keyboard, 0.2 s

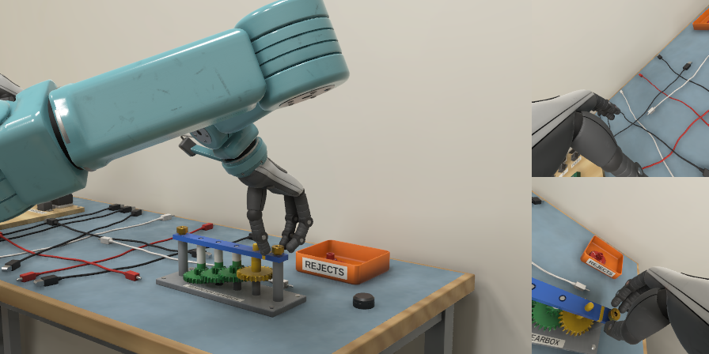R 14 278 1011, 0 100 0, 85 0 53, 23, tips 15 28 124, 23 65 125, 6 66 125. L -449 170 1287, 0 100 0, -62 0 -78, 96, tips 15 12 123, 21 -106 124, 4 -106 125. Base. Camera 375, 0 17 98, 100 1 0

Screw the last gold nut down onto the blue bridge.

R> a1 s1 q22
